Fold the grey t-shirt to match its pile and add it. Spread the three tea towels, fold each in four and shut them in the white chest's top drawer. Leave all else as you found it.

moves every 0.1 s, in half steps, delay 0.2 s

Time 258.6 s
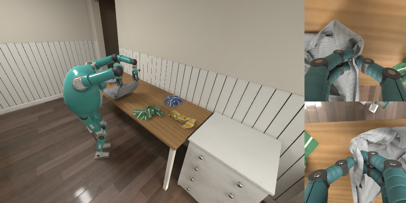C532 R415663584508600498428507569001t500491643i512510645m488509645e433595513 L456663627508600499572493431000t500507643i512491646m488491646e386603665

R478500523 L477500525 B509487500
R480500522 L480500524 B508487500
R478500521 L478500521 B508487500
R479500519e490492524 L479498517 B507488500
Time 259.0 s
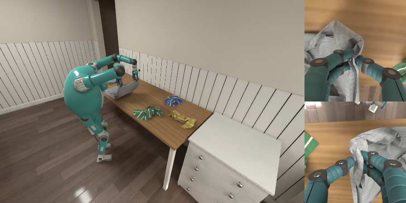C532 R415663584508600498428507569001t500491643i512510645m488509645e437595515 L456663627508600499572493431000t500507643i512491646m488491646e386603665

R481500518 L481500518 B507489500
R483500516 L481502518 B506490500
R486498515 L485500517 B506491500
R486500513 L487500511 B505492500
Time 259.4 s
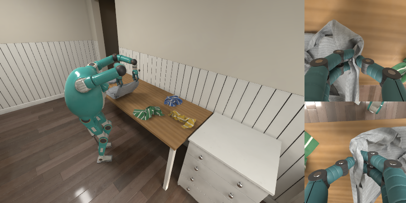C532 R415663584508600498428507569001t500491643i512510645m488509645e438594515 L456663626508600499572493431000t500507643i512491646m488491646e386603665

R489500512 L489498510 B504494500
R492500508 L492498508 B503495500
R492500506 L494500507 B502497500
L497500503 B501498500
